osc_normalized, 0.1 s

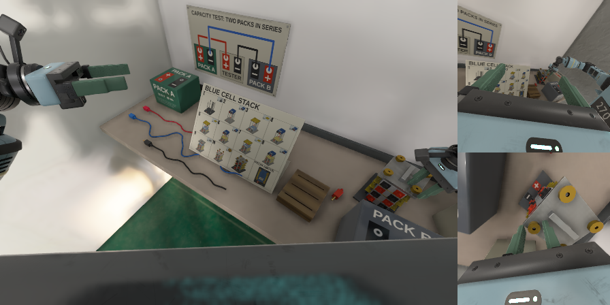R 360 -564 149, 1 0 -100, 100 -1 1, 35. L 456 192 455, 32 -94 -7, -92 -33 23, 110. Base. Camera 95 -3 635, 66 -2 -76, -4 -100 0

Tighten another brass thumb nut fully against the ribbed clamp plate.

[0.051, -0.008, 0.023, 0.000, 0.004, 0.080, 0.37, 0.000, 0.000, 0.000, 0.000, 0.000, 0.000, -1.00, 0.000, 0.000, 0.000]
